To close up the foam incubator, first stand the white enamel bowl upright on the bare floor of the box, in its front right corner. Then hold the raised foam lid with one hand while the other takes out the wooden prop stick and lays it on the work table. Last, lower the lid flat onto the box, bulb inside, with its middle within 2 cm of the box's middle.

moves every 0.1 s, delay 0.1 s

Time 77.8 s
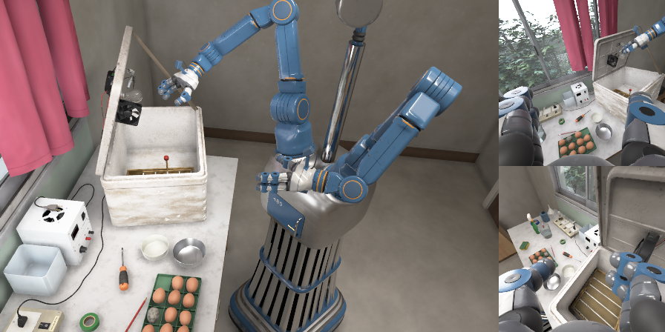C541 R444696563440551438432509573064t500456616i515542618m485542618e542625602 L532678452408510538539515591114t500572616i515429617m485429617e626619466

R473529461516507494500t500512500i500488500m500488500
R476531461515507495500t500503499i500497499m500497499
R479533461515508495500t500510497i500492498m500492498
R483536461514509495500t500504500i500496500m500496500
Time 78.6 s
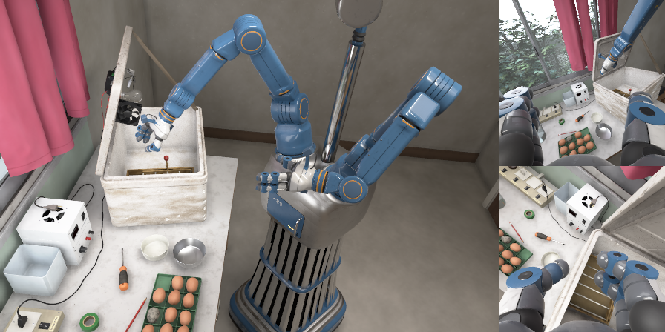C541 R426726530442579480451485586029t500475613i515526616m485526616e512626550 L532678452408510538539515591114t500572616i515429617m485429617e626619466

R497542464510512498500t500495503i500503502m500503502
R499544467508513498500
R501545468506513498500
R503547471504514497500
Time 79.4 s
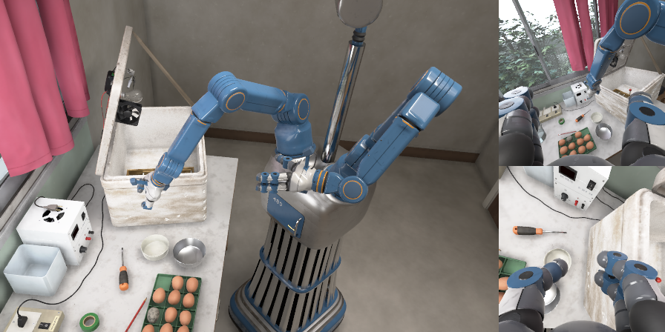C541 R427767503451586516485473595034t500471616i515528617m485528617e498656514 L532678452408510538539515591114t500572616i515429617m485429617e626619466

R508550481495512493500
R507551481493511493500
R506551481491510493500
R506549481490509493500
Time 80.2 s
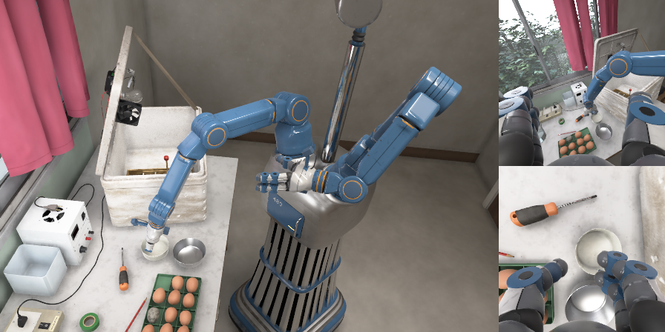C541 R432807488474596508510495599035t500471616i515528617m485528617e484694515 L532678452408510538540515591114t500572616i515429617m485429617e626620466

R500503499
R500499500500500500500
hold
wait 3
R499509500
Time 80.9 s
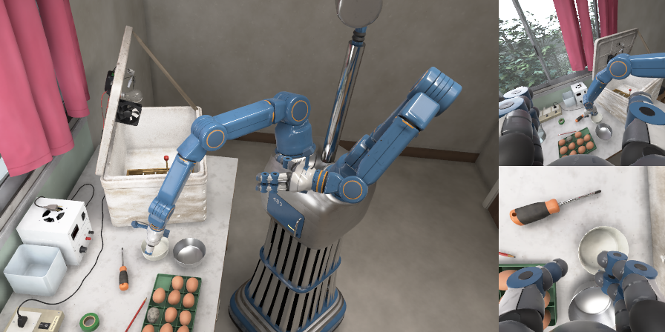C541 R432809487475597506511496599035t500471616i515528617m485528617e484697516 L532678452408510538540515591114t500572616i515429617m485429617e626620466

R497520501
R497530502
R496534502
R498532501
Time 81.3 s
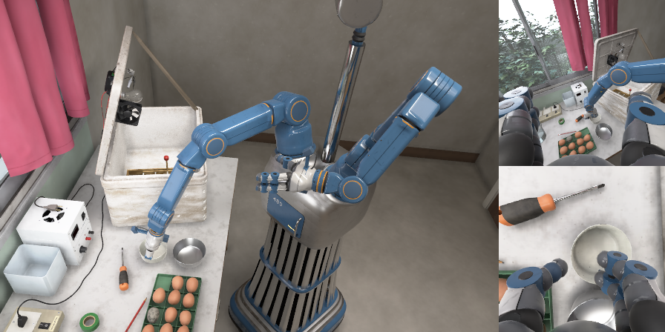C541 R431818487475597507511496599035t500471616i515528617m485528617e484706517 L532678452408510538540515591114t500572616i515429617m485429617e626620466

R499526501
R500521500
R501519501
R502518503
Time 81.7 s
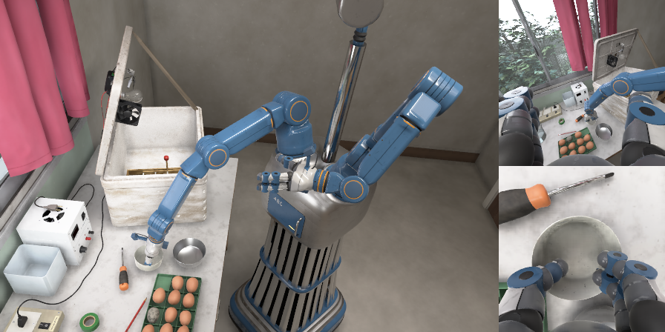C541 R429826487474596507511496599031t500472616i515528617m489523616e486720518 L532678452408510538540516591114t500572616i515429617m485429617e626619466

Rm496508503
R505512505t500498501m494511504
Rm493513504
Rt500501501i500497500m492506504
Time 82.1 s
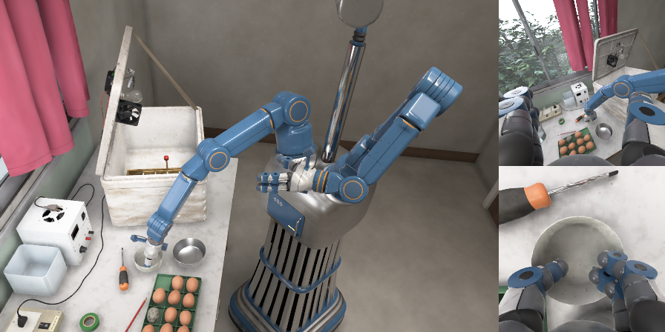C541 R429828486474596506511496599029t500472616i515528617m491520614e487723519 L532678452408510538540515591114t500572616i515429617m485429617e626620466

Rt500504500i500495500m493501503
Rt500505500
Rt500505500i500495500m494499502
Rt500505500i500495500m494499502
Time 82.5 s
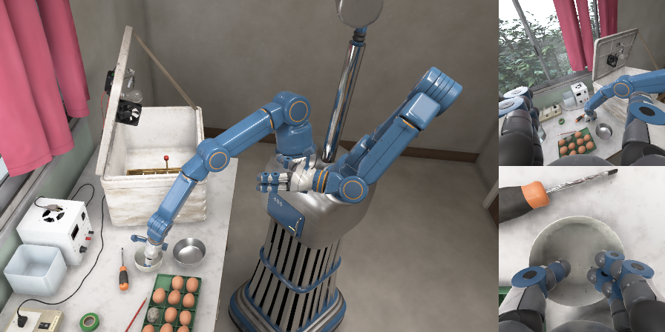C541 R429828487474596506511496599022t500476616i515524618m491517615e487723519 L532678452408510538540515591114t500572616i515429617m485429617e626620466

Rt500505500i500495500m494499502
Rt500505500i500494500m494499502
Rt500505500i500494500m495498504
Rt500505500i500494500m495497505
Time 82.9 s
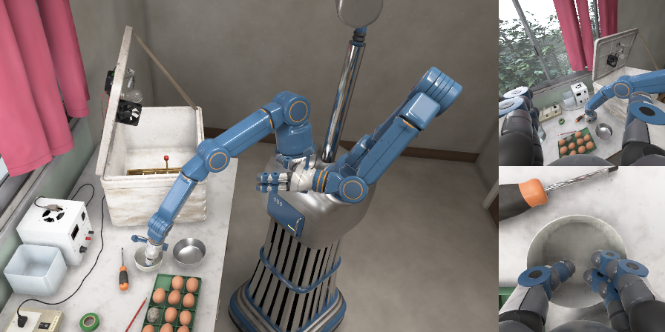C541 R429829487475597506511496599012t500481616i515519618m489512616e487724519 L532678452408510538540515591114t500572616i515429617m485429617e626620466

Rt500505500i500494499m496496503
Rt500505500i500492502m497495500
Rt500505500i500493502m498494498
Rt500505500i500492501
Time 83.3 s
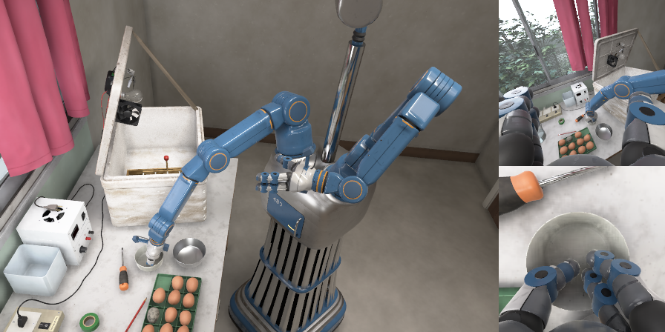C541 R430831488475597507511496599002t500486616i515514620m486508620e487724519 L532678452408510538540515591114t500572616i515429617m485429617e626620466

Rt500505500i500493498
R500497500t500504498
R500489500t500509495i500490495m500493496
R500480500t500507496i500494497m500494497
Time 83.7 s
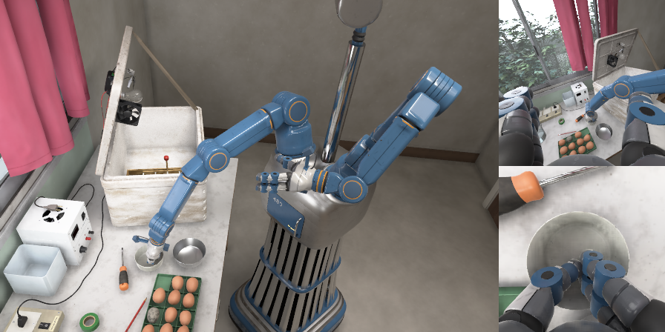C541 R430830488475597506511496599000t500491616i515506618m485506619e487724519 L532678452408510538540515591114t500572616i515429617m485429617e626620466

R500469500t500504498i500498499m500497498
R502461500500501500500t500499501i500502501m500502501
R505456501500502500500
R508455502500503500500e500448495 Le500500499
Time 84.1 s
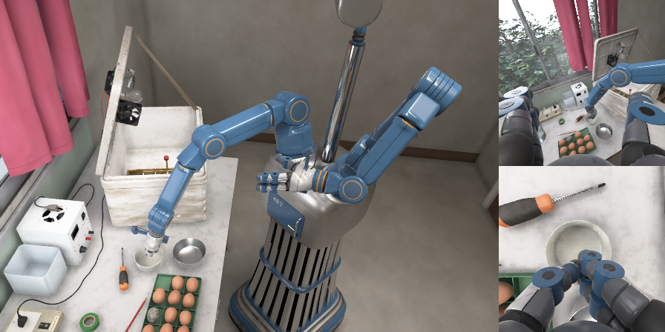C541 R431816488474596506512497599000t500492615i516505618m484504618e483708518 L532678452408510538540515591114t500572616i515429617m485429617e626620466

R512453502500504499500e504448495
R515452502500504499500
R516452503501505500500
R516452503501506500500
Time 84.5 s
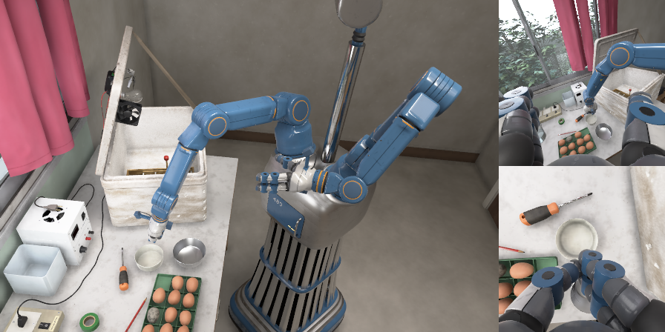C541 R436795488475596507517497598000t500492616i516505618m484506619e485685516 L532678452408510538540515591114t500572616i515429617m485429617e626620466

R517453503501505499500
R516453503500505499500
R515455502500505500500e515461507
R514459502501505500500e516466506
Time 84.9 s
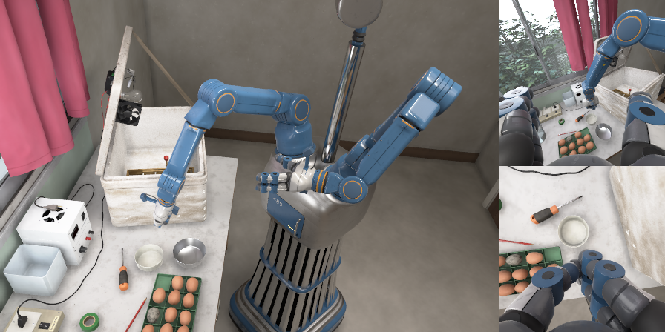C541 R443775490475596509525497597000t500492616i516505618m484506619e490664518 L532678452408510538540515591114t500572616i515429617m485429617e626620466

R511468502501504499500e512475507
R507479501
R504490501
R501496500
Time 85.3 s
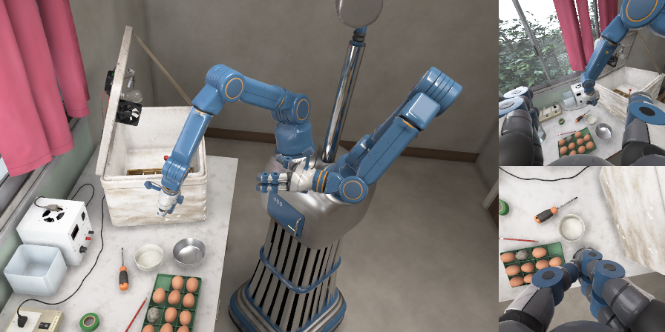C541 R447763490476597511529497596000t500492616i516505618m484506619e495653521 L532678452408510538540515591114t500572616i515429617m485429617e626620466

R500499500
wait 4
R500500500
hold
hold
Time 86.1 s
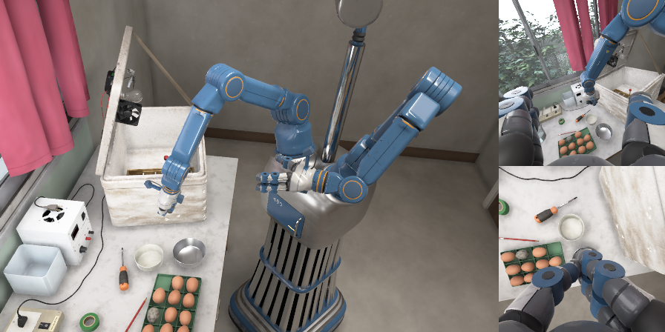C541 R447763490476597511529496596000t500492616i516505618m484506619e496652521 L532678452408510538540515591114t500572616i515429617m485429617e626620466

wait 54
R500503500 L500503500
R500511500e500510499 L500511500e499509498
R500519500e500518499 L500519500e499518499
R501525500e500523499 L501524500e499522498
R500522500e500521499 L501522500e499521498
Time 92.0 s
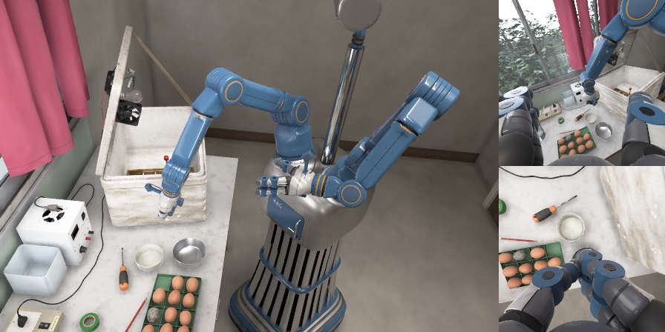C541 R447768490477597511529496596000t500492616i516505618m484506619e495657520 L532683452408510538540515591114t500572616i515429617m485429617e625623466

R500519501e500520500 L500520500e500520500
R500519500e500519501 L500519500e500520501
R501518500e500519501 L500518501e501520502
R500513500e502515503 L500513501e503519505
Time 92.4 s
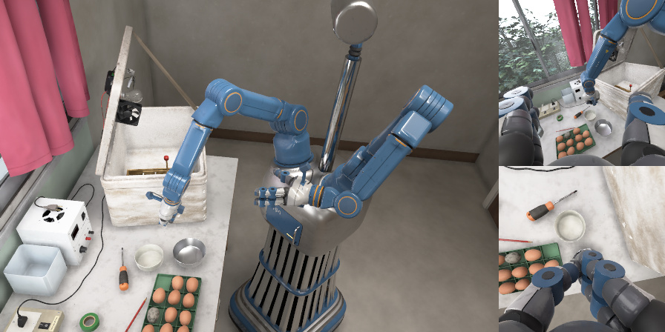C541 R447777490476597511529496596000t500492616i516505618m484506619e495666520 L532692452408510538539515591114t500572616i515429617m485429617e625633465

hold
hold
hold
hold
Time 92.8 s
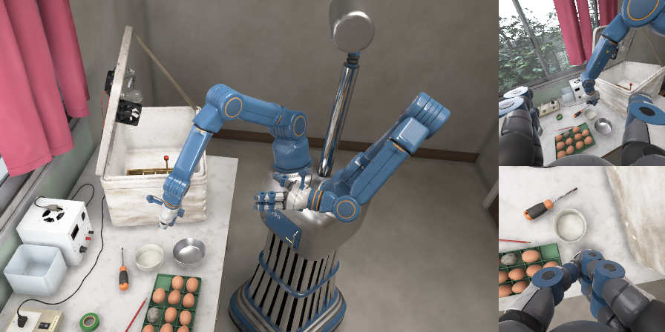C541 R447780490476597511529497596000t500492616i516505618m484506619e496670521 L532695452408510538540516591114t500572616i515429617m485429617e626637467

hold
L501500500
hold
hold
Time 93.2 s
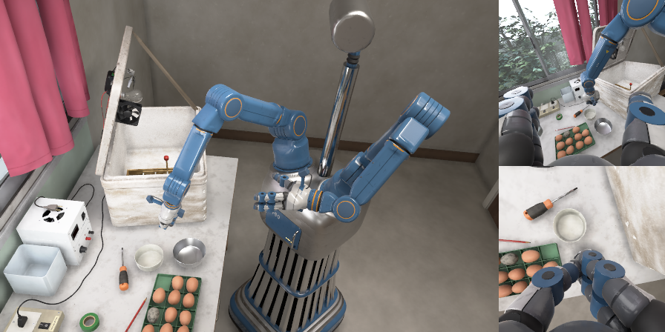C541 R447780490476597511529496596000t500492616i516505618m484506619e496670521 L532696452408510538540515591114t500572616i515429617m485429617e626637466

hold
R496507496500499500500i499502500
R491515492500497500500t500493501i499508502m501507502
R487520489500495500500t500484501i499513501m501513500
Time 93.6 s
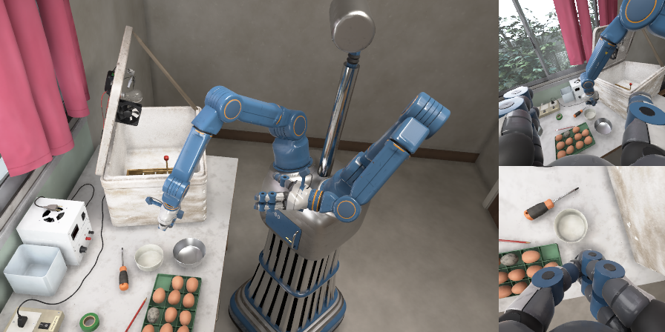C541 R446782489476597511528496596000t500491616i516505618m484506619e495671520 L532696452408510538540515591114t500572616i515429617m485429617e626637466

R485523487500495500500t500482501i499523499m501522499
R485524487499495500500t500483500i500520498
R485524487499494501500t500489499m500516498
R485524486500494501500t500494499
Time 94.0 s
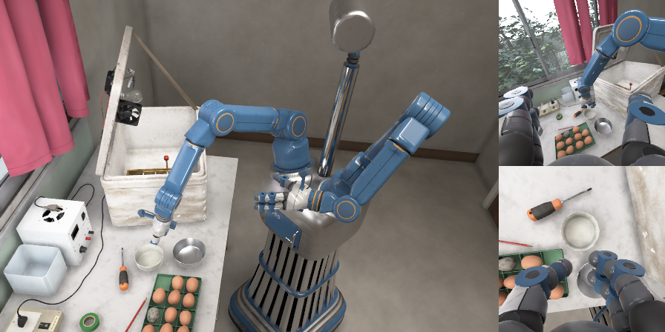C541 R439793483476597509521497598023t500475617i515520618m485521618e490683518 L532696452408510538539515591114t500572616i515429617m485429617e626637466

R485524486500494500500
R485524486499494500500i500503500
R485523487499495500500
R487519489500496501500
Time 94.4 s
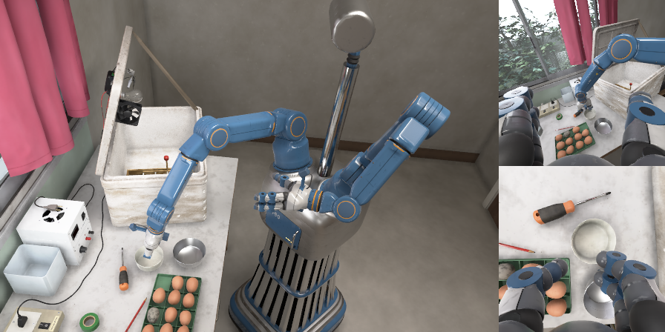C541 R433803477475597506512496599034t500471616i515527617m485527617e486697516 L532696452408510538540515591114t500572616i515429617m485429617e626637466

R490515492500496501500
R495508495
hold
hold
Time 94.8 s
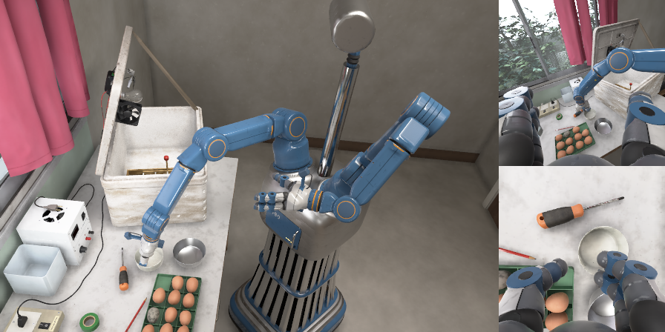C541 R429809474474597506508496600034t500471616i515528617m485528617e485708515 L532696452408510538540515591114t500572616i515429617m485429617e626637466

hold
R499509501
R498520501
R497530501
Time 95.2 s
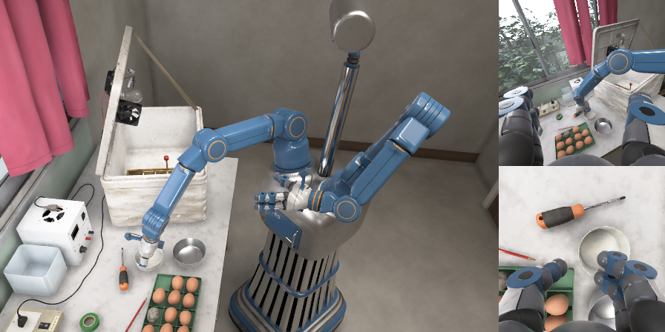C541 R429811475474597505508496600034t500471616i515528617m485528617e485709515 L532696452408510538540515591114t500572616i515429617m485429617e626637466

R496534501
R497533502
R499526500
R499520500
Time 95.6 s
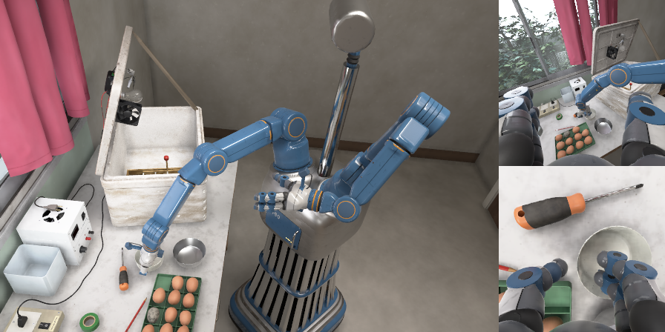C541 R427825475475597506508496600035t500471616i515528617m485528617e485724514 L532696452408510538540515591114t500572616i515429617m485429617e626637466

R500515500
R500509500
hold
hold
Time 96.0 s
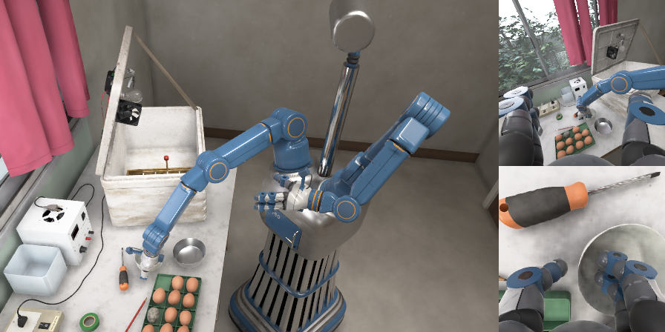C541 R427831475474597505507496600035t500471616i515528617m485528617e487733515 L532696452408510538540515591114t500572616i515429617m485429617e626637466

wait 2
Rt500503500i500497500m500497500
Rt500505500i500495500m500495500
Ri500495500
Rt500505500i500495500m500495500
